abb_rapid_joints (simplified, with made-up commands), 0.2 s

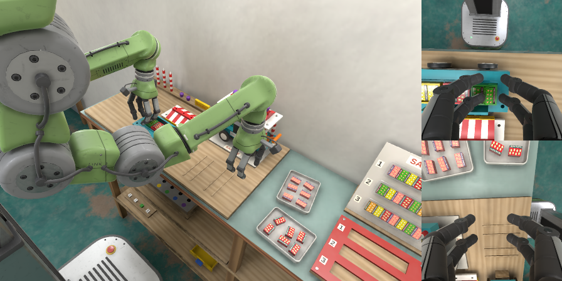R joints 18 -19 71 56 128 137 -70, 463 -322 124, 0 0 -100, -100 -1 0, 50, tips 19 -33 147, 18 33 147, -18 33 147, -18 -33 147. L joints -17 -27 85 40 57 -139 -18, 411 83 106, -19 0 -98, -2 100 0, 26, tips 18 21 146, 18 -21 147, -18 -19 146, -18 20 147. Torso joints 787. Base. Camera -24 -585 732, 56 46 -69, 66 -75 4
T_ROB_R: MoveAbsJ [18.1,-19.5,71.2,55.8,128.5,136.9,-70.1], v10, fine, tool0;
T_ROB_R: g_MoveTo 50.0;
T_ROB_R: Set_thumb [18.8,-33.3,147.0];
T_ROB_R: Set_index [18.4,32.6,146.6];
T_ROB_R: Set_middle [-18.4,32.9,147.0];
T_ROB_R: Set_ring [-18.4,-32.5,146.8];
T_ROB_L: MoveAbsJ [-16.7,-26.8,85.0,40.1,57.1,-139.5,-17.7], v10, fine, tool0;
T_ROB_L: g_MoveTo 26.1;
T_ROB_L: Set_thumb [18.3,21.1,146.2];
T_ROB_L: Set_index [18.4,-21.0,146.6];
T_ROB_L: Set_middle [-18.4,-18.9,145.8];
T_ROB_L: Set_ring [-18.4,19.9,146.6];
Set_torso [786.7];
Set_base [0.0,0.0,0.0];

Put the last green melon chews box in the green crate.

T_ROB_R: g_MoveTo 50.1;
T_ROB_R: Set_index [18.4,32.7,146.5];
T_ROB_R: Set_middle [-18.4,33.0,146.9];
T_ROB_R: Set_ring [-18.4,-32.6,146.8];
T_ROB_L: MoveAbsJ [-16.7,-26.7,84.9,40.1,57.1,-139.4,-17.7], v10, fine, tool0;
T_ROB_L: g_MoveTo 24.1;
T_ROB_L: Set_thumb [18.3,20.1,147.2];
T_ROB_L: Set_index [18.4,-20.0,146.6];
T_ROB_L: Set_middle [-18.4,-23.9,147.8];
T_ROB_L: Set_ring [-18.4,20.3,147.1];
